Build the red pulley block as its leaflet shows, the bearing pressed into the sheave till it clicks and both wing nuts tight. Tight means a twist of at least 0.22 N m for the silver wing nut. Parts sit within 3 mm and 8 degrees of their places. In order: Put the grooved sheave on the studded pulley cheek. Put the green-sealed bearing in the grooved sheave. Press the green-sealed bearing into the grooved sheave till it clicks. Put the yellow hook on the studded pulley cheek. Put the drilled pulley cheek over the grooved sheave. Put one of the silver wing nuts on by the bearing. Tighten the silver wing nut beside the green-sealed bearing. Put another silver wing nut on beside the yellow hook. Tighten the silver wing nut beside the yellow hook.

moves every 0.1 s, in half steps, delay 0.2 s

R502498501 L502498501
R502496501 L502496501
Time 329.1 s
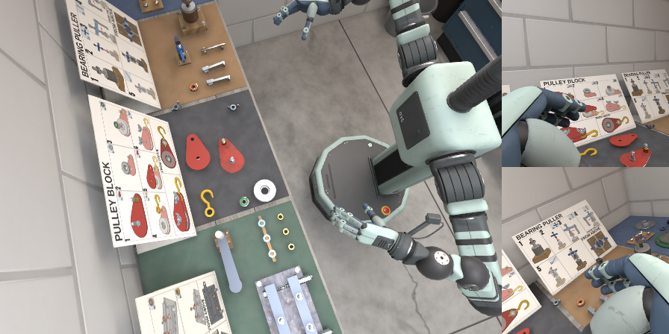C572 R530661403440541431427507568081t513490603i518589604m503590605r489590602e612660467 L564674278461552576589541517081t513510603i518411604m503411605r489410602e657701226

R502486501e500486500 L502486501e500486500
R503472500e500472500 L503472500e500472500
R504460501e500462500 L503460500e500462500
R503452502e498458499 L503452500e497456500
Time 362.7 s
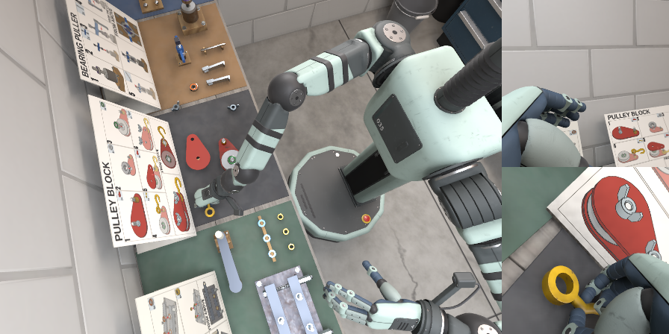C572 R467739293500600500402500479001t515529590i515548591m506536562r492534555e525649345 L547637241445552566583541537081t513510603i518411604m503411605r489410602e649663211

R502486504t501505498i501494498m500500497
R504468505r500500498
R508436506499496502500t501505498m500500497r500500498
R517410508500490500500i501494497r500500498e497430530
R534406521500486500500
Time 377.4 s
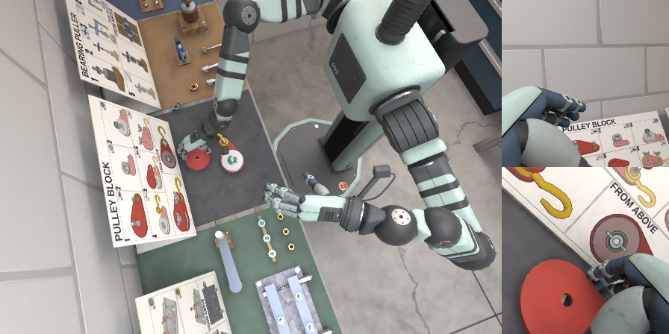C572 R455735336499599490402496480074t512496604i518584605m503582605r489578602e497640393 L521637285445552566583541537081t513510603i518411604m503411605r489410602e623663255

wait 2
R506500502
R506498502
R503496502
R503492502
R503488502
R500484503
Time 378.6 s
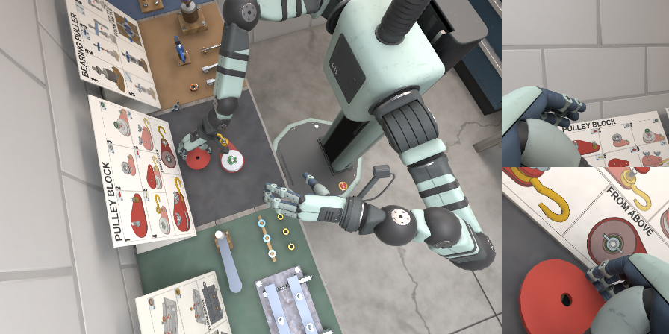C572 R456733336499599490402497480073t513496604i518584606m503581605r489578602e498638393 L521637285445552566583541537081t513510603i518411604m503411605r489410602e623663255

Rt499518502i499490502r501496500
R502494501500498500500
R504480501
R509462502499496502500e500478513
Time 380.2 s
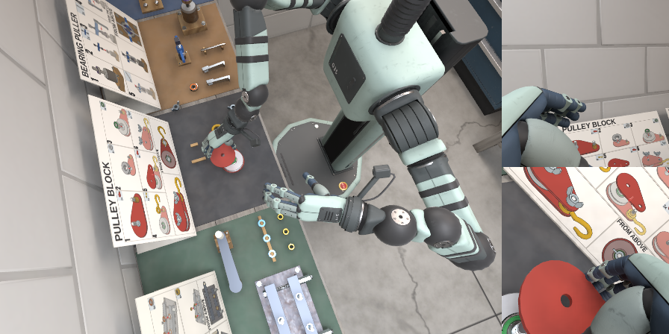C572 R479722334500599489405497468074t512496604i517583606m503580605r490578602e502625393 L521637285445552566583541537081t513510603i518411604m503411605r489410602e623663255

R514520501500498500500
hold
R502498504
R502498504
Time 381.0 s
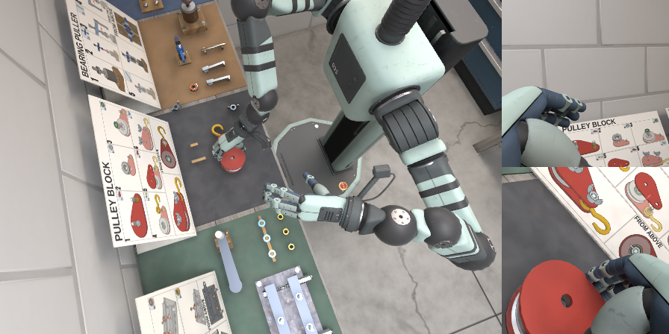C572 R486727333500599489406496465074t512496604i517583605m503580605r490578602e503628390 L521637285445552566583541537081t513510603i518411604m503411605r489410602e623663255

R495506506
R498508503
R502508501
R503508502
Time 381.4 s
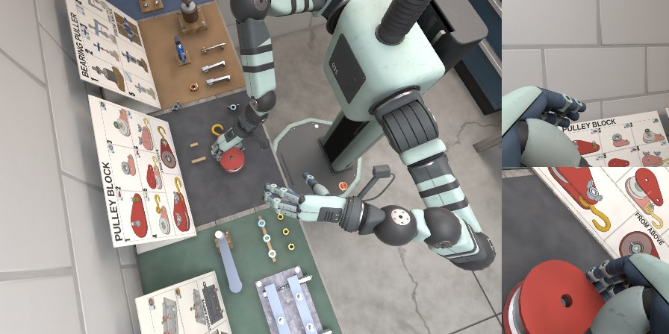C572 R485728334500599490406497466074t512496604i517583605m503580605r490578602e503628390 L521637285445552566583541537081t513510603i518411604m503411605r489410602e623663255

hold
hold
hold
R500502503
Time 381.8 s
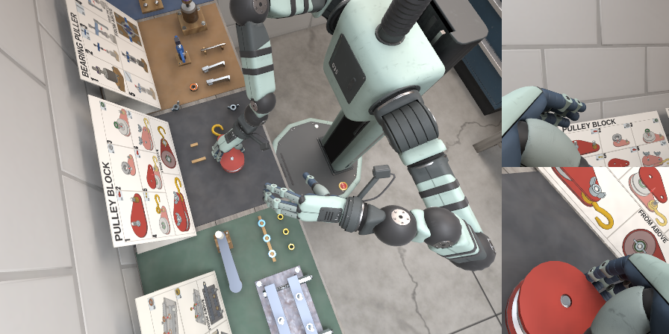C572 R485730334500599490406497466074t512496604i517583605m503580605r490578602e502630389 L521637285445552566583541537081t513510603i518411604m503411605r489410602e623663255

R502508501
R502510501
R500508503t500518502i500491502m501494501e496512499
Re496508502
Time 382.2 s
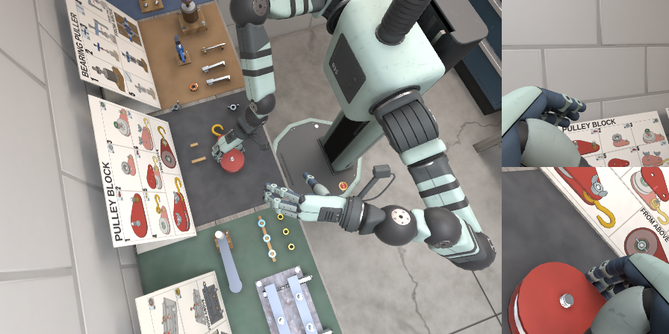C572 R485731333500599490406497466074t512496604i517583605m503580605r490578602e502631389 L521637285445552566583541537081t513510603i518411604m503411605r489410602e623663255

hold
hold
hold
R502500501t500509501i499495501m500497500r500498500
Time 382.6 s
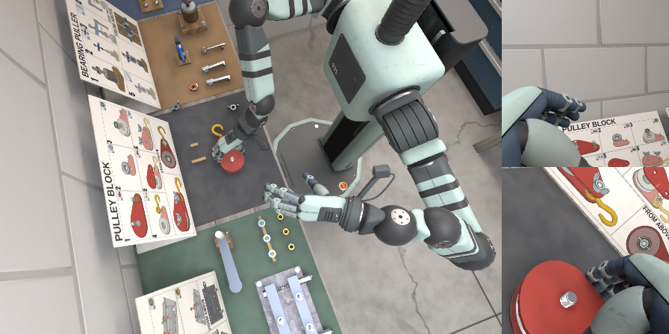C572 R485733334500599490406497466074t512496605i518583606m503580606r490578602e502632389 L521637285445552566583541537081t513510603i518411604m503411605r489410602e623663255

Rt500499500i499500500m500499500r500499500
Ri500501500m500501500r500501500
hold
Rt500501500i500501500m500502500r500502500
Rt500500501r500502500
R500498503t500496499i500503499m500505500r500505500
Rm500507500r500508500
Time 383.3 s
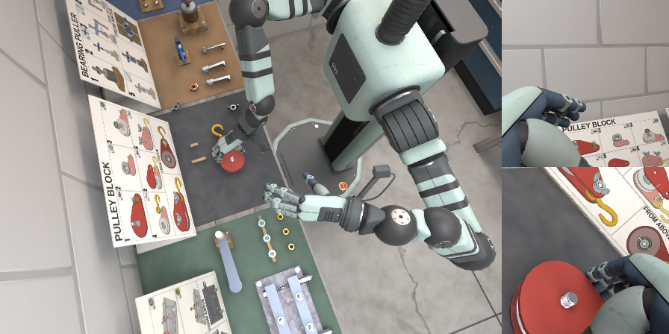C572 R485733333500599489406497466078t512493604i518586605m503582606r489579602e502633389 L521637285445552566583541537081t513510603i518411604m503411605r489410602e623663255

Rt501497499
Rt501499500r500506500
R502494504
R503488502
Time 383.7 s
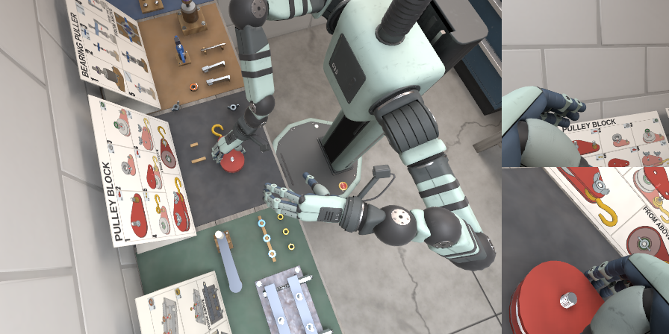C572 R485733334500599490406497466081t512489603i518588605m503588606r489586602e502632389 L521637285445552566583541537081t513510603i518411604m503411605r489410602e623663255

R502480501
R502472501
R502466501i500501500
R500466503
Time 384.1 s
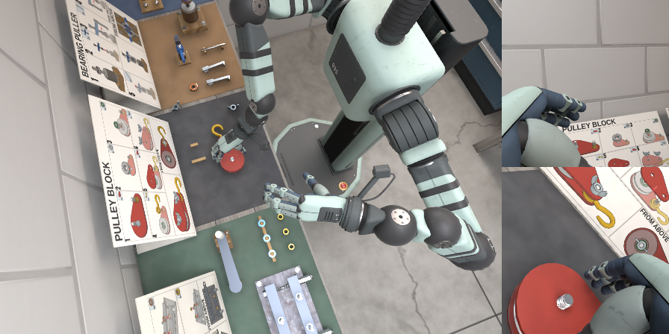C572 R485730334500599490406497466081t513489603i518588605m503589606r489590602e502631389 L521637285445552566583541537081t513510603i518411604m503411605r489410602e623663255

R500474503
R500486503
hold
hold
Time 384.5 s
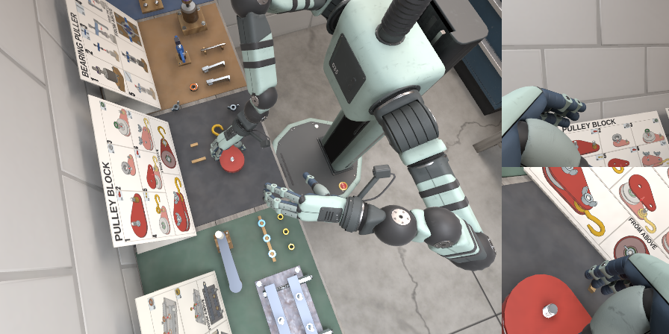C572 R485724333500599489406497466081t513489603i518589604m503589606r489590602e503626391 L521637285445552566583541537081t513510603i518411604m503411605r489410602e623663255

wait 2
Ri501500500m501501499r500493501
Rr500472498
Ri502500500m502500500r501450478
Rr502454458
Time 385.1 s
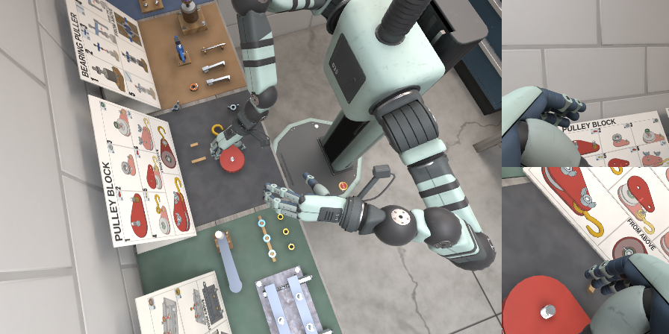C572 R485723334500599490406497466081t513489603i518589604m503589606r489588602e503625391 L521637285445552566583541537081t513510603i518411604m503411605r489410602e623663255

Rr500475461
hold
hold
Rr500500495
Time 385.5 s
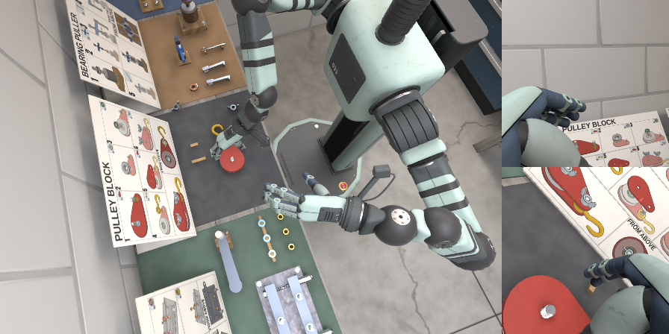C572 R485723334500599490406497466081t513489603i520589604m505589605r490534565e503625391 L521637285445552566583541537081t513510603i518411604m503411605r489410602e623663255

R494488511500506500500t500503501i500494501m500497500
R480470523503516500500t500507501i500490501m500493500
R457464543503526500500t500510501i500488501m500490500
R432472566504534498500t499511500i500489500m500490500
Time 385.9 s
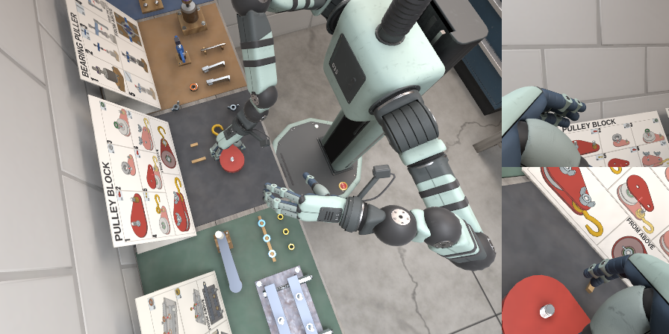C572 R484723334500599490405497468081t513490603i520587605m505589605r491534556e503625392 L521637285445552566583541537081t513510603i518411604m503411605r489410602e623663255

R418484581504540498500t499510500i500490500m500489500e481498541
R413494585504542498500t500510500i500490500m500489500e479508537
R413498585506542499500t500511500i500495500m500489500e481512531
R415498586506542499500t500506500i500495500m500495500
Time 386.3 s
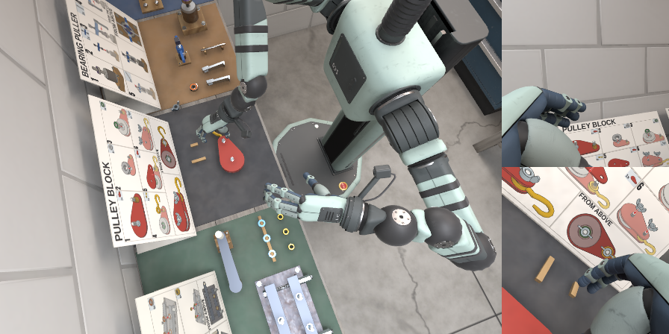C572 R471717347499600492400498491059t513503604i520572605m505576605r491533555e501621399 L521637285445552566583541537081t513510603i518411604m503411605r489410602e623663255

R416498584507540498500t500504500m500495500
R414498583504540498500t500504500i500497500
R417506583504540498500t500503500
R422522579506538499500t500508499i500495499m500495499r500501498
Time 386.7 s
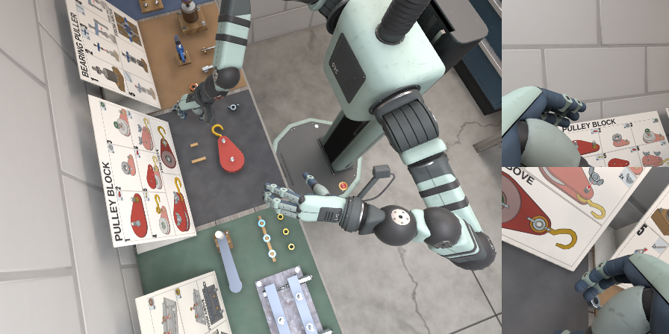C572 R452717365499600497403500523042t513512605i520565606m505566606r491533555e498624406 L521637285445552566583541537081t513510603i518411604m503411605r489410602e623663255

R441532558504528501500t500501500i500499500m500499500r501500500
R471536528502514501500i500501500r500500501
R494526508
R503510502
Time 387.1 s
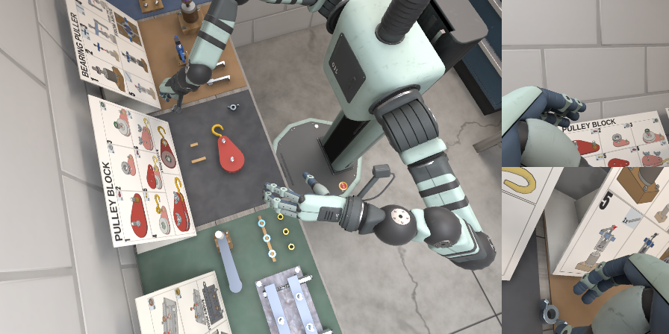C572 R435721381500600500412500548032t513517604i520561605m505562605r491534554e494632407 L521637285445552566583541537081t513510603i518411604m503411605r489410602e623663255

R503502502500500500500
hold
hold
R501516506500502500500
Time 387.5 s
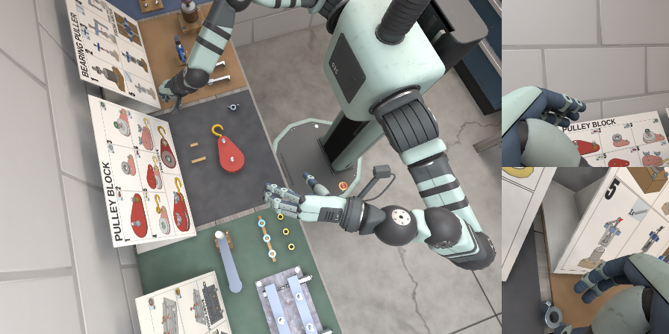C572 R434724382500600500413499550036t512515604i520564605m505563605r491534556e494635406 L521637285445552566583541537081t513510603i518411604m503411605r489410602e623663255

R500534510
R501540508
R501536506
R502528504
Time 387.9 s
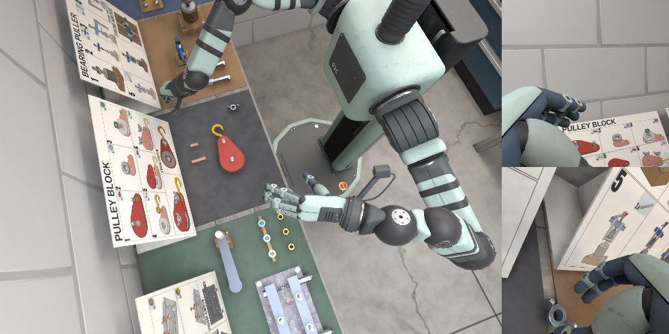C572 R434728383500600501414500550036t512515604i520564605m505563605r491534556e493638405 L521637285445552566583541537081t513510603i518411604m503411605r489410602e623663255

R503516502
R503508502
hold
hold
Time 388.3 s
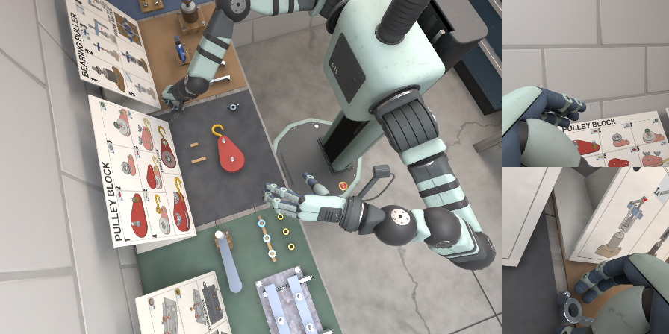C572 R434735383500600501414500550036t512515604i520564605m505563605r491534556e493642404 L521637285445552566583541537081t513510603i518411604m503411605r489410602e623663255

Rt500502500i500498500m500498500
Rt500505500i500495500m500495500
Rm500495500
Rt500505500i500495500m500495500
Rt500504500i500495500m500495500
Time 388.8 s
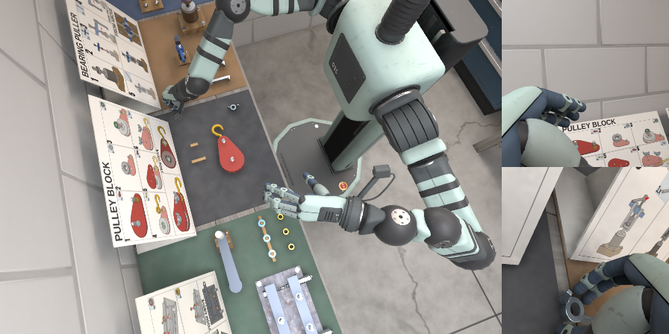C572 R434735383500600501414499550030t513518605i520560605m505560605r491534556e492642404 L521637285445552566583541537081t513510603i518411604m503411605r489410602e623663255

Rt500504500i500495500m500495500
Rt500504500i500495500m500495500
Rt500504500i500495500m500495500
Rt500499500i500499500m500494500
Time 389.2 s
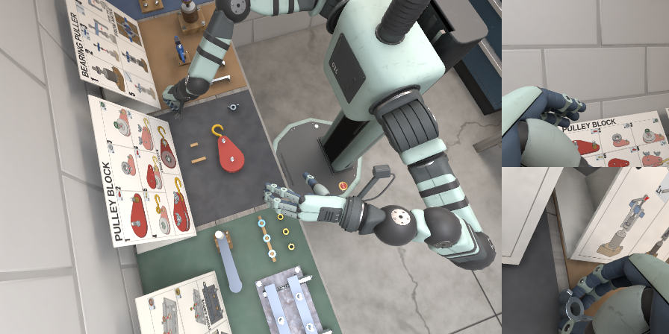C572 R434735383500600501414499550019t513523605i520555605m505554606r491534556e493642404 L521637285445552566583541537081t513510603i518411604m503411605r489410602e623663255

Rt500503499i500498499m500498499
Rt501510498i499496499m500497498r500500498
Rt501513497i499495499
R502494501m500497498r500500497
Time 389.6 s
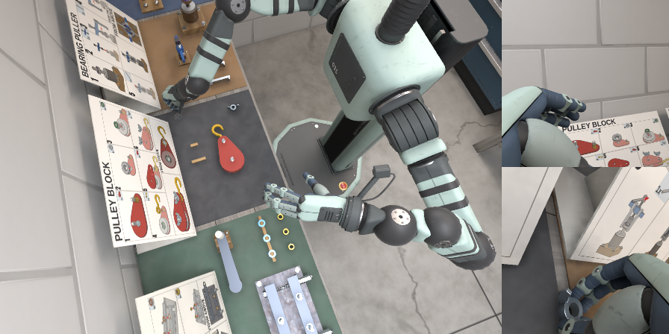C572 R434735383500600501414499550017t513523605i520553605m505551606r491534556e493642404 L521637285445552566583541537081t513510603i518411604m503411605r489410602e623663255

R503476500500492500500i499493498m500496498
R505454496500482500500m500495498r500500498
R513440492499464502500r500500498
R519434485499446502500e508434556
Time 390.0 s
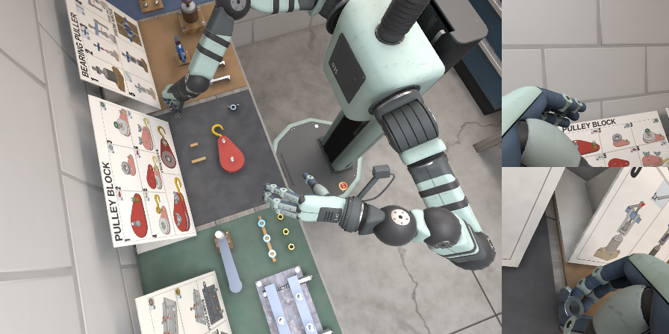C572 R434732383500600501412499547015t513525605i520553606m505551605r491534553e493640405 L521637285445552566583541537081t513510603i518411604m503411605r489410602e623663255

R527440478500436500500m500496499r500500498
R533452470498434499500
R542470461498434499500t501511497r500501498
R548482453500434500500t501513496i499492497m500495498r500501498
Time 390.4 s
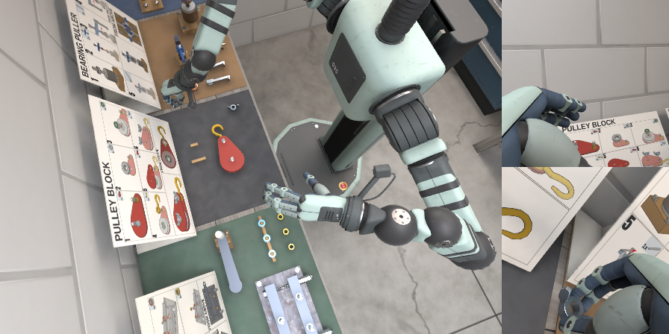C572 R439719379499600501400499508015t513525605i520553606m505551605r491534550e495626416 L521636285445552566583541537081t513510603i518411604m503411605r489410602e623663255

R553492450500432500500t501511497i499493498
R553496450498432499500t501512497i499492498r500501498
R553498450498434499500t502514496m499494498
R552498452497434500500i499491497m499494497r500501499
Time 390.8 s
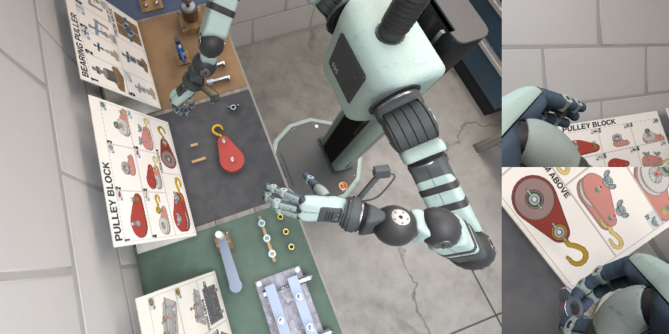C572 R450716368500600501409500458014t512525605i520553606m506551605r491535548e497620423 L521637285445552566583541537081t513510603i518411604m503411605r489410602e623663255

R552500452499432502500t502515495
R551500453500432500500
R548498453500434500500e493514490
R547498455498434499500
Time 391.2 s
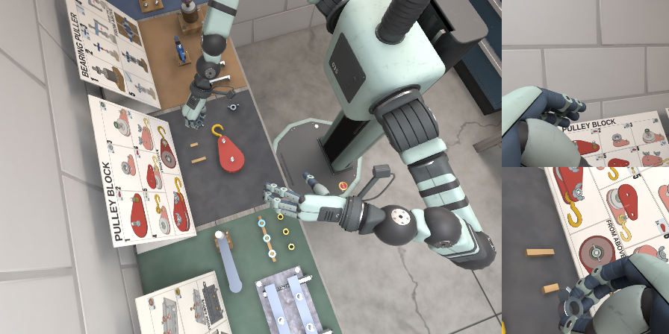C572 R461716356499600501441500419014t513525605i520553606m505550605r491536547e497620424 L521637285445552566583541537081t513510603i518411604m503411605r489410602e623663255

R547500458498432499500t501510497i498493498m500497499
R547500458500432500500
R545498457500434500500
R545498457498434499500i499493498
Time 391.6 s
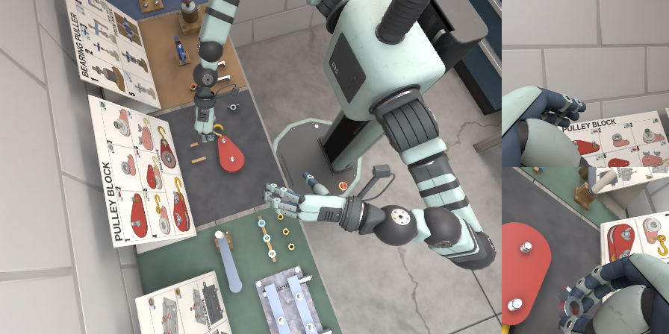C572 R471716346499600501488501401014t513525604i520553606m505551605r491536547e496622420 L521637285445552566583541537081t513510603i518411604m503411605r489410602e623663255

R544500458498434499500
R543506463500434500500
R541520463500434500500
R535532467500438500500t502513496i499492497m500496498
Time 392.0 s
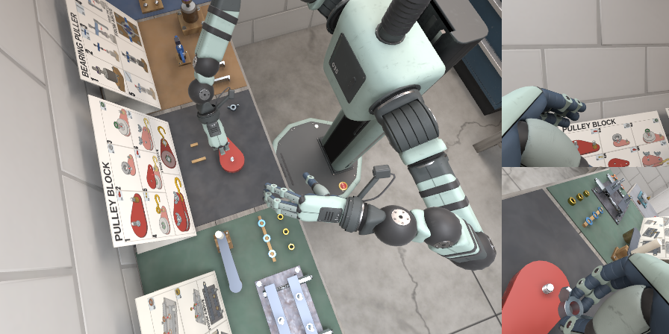C572 R480716336500600501538501407014t513525604i520553606m505551605r491536547e496625410 L521637285445552566583541537081t513510603i518411604m503411605r489410602e623663255

R523536480498460499500t502514496i499491497m500495498
R512532494498482499500t502515496
R503518502t502512497i499492498m500496499
R502504504t501510497i499493498m500497499
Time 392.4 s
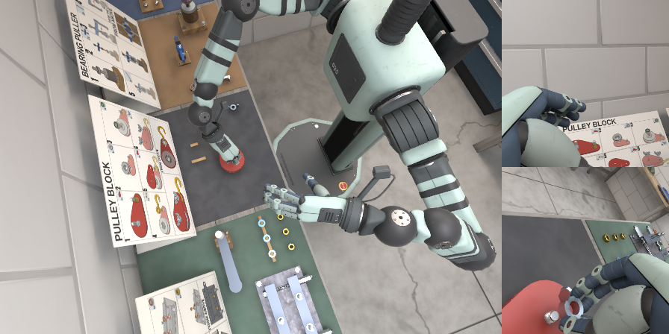C572 R487723330500600500569500428014t513525604i520553605m505551605r491536547e497634397 L521637285445552566583541537081t513510603i518411604m503411605r489410602e623663255

hold
hold
R499500502503490500500
R493504502504482498500
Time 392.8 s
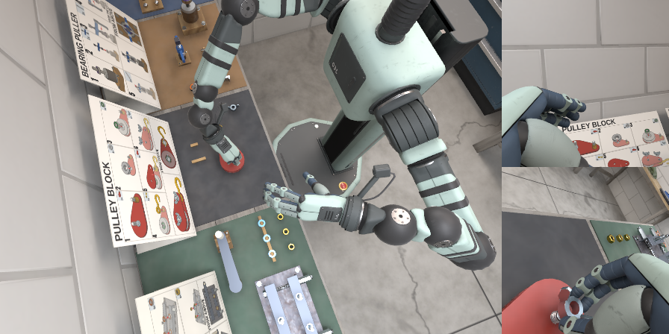C572 R487725330500600500570500429014t513525604i521553606m505551605r491536547e497636396 L521637285445552566583541537081t513510603i518411604m503411605r489410602e623663255

R496508502
R499510502500496500500
R502510504
R502510504
